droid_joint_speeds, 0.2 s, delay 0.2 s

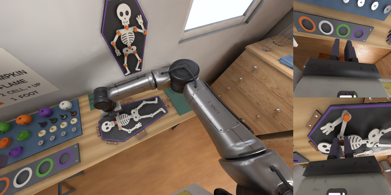R joints 89 4 -102 91 89 -79 82, 463 84 62, -1 -1 -100, 8 -100 1, 13. L joints 118 92 -110 120 93 -97 34, 358 481 179, 0 0 -100, 9 -100 0, 18. Torso joints 236. Camera 222 -21 588, 46 -16 -87, -32 -95 0

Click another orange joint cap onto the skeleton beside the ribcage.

[-0.01, 0.00, 0.00, -0.01, 0.00, 0.00, -0.01, 1.00, 0.00, 0.00, 0.00, 0.00, 0.00, 0.00, 0.00, 0.81, 0.000]
